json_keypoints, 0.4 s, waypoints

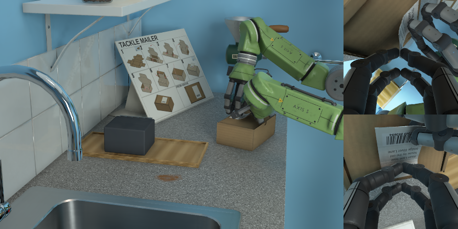R 503 -102 80, 9 29 -95, 13 94 30, 0, tips 19 -3 143, 18 7 146, -18 6 146, -18 -4 146. L 425 -80 106, 22 -87 -45, 62 -23 75, 0, tips 18 5 146, 18 -9 146, -18 -7 147, -18 7 147. Base. Camera 103 1332 532, 38 -88 -30, -92 -40 1
{"right": {"points": [492.0, -136.6, 194.5, 502.1, -111.3, 77.2, 504.7, -92.4, 83.2], "thumb": [18.8, -2.5, 143.4], "index": [18.4, 6.9, 146.2], "middle": [-18.4, 5.8, 146.4], "ring": [-18.4, -4.3, 146.0]}, "left": {"points": [398.3, 24.5, 159.8, 430.7, -81.9, 113.5, 418.4, -77.3, 98.5], "thumb": [18.3, 5.4, 146.4], "index": [18.4, -8.7, 146.2], "middle": [-18.4, -7.4, 147.3], "ring": [-18.4, 7.4, 147.3]}, "base": [0.0, 0.0, 0.000]}

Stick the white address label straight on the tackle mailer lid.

{"right": {"points": [491.5, -135.2, 182.6, 501.4, -111.1, 65.0, 504.0, -92.1, 70.9], "thumb": [18.8, 7.1, 139.0], "index": [18.4, -19.1, 133.0], "middle": [-18.4, -17.5, 133.6], "ring": [-18.4, 18.4, 133.6]}, "left": {"points": [401.2, 23.4, 161.4, 439.8, -85.3, 122.6, 415.0, -76.0, 92.7], "thumb": [18.2, 15.1, 146.3], "index": [18.4, -22.1, 146.0], "middle": [-18.4, -15.9, 146.2], "ring": [-18.4, 15.9, 146.2]}, "base": [-0.1, 0.0, 0.000]}
